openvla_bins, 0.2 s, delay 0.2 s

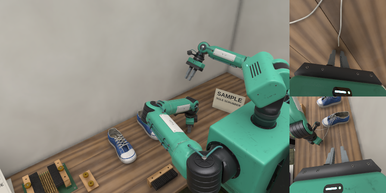R 279 -121 1508, -44 87 23, -58 -47 67, 19. L 283 210 1489, 8 81 59, 16 -59 79, 16. Base. Camera 1073, -3 -81 -59

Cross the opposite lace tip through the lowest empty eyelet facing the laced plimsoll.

127 132 126 128 129 129 44 128 124 125 128 128 128 36 128 128 128
